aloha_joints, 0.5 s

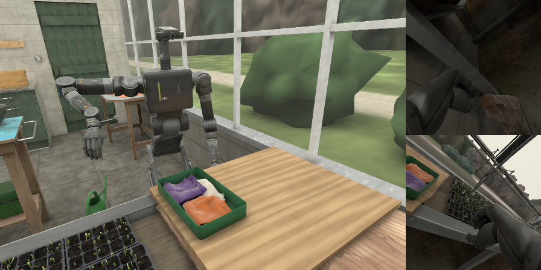R joints 49 98 -69 125 13 -30 83, 435 -424 931, 40 -3 -92, 91 -4 40, 19, tips 15 30 124, 21 64 126, 4 63 125, -12 64 122, -28 66 110. L joints -3 11 -23 42 -92 -30 136, 290 295 402, 19 9 -98, -88 -43 -21, 0, tips 15 -34 124, 22 -48 125, 4 -46 125, -12 -47 122, -28 -49 109. Torso joints 279. Base. Camera 1496 -322 1379, -88 32 -36, 36 93 -4
[-0.055, 0.187, -0.407, 0.740, -1.608, -0.515, 2.374, 0.00, 0.015, -0.034, 0.124, 0.022, -0.048, 0.125, 0.004, -0.046, 0.125, -0.012, -0.047, 0.122, -0.028, -0.049, 0.109, 0.862, 1.715, -1.209, 2.185, 0.223, -0.532, 1.440, 0.19, 0.015, 0.030, 0.124, 0.021, 0.064, 0.126, 0.004, 0.063, 0.125, -0.012, 0.064, 0.122, -0.028, 0.066, 0.110, 0.279, 0.000, 0.000, 0.000]

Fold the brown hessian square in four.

[-0.034, 0.183, -0.428, 0.691, -1.634, -0.522, 2.422, 0.00, 0.017, -0.050, 0.118, 0.020, -0.038, 0.120, 0.005, -0.043, 0.123, -0.012, -0.048, 0.122, -0.028, -0.050, 0.109, 0.846, 1.712, -1.199, 2.182, 0.219, -0.531, 1.444, 0.20, 0.015, 0.030, 0.124, 0.021, 0.064, 0.125, 0.004, 0.064, 0.125, -0.013, 0.064, 0.122, -0.028, 0.066, 0.110, 0.284, 0.000, 0.000, 0.000]
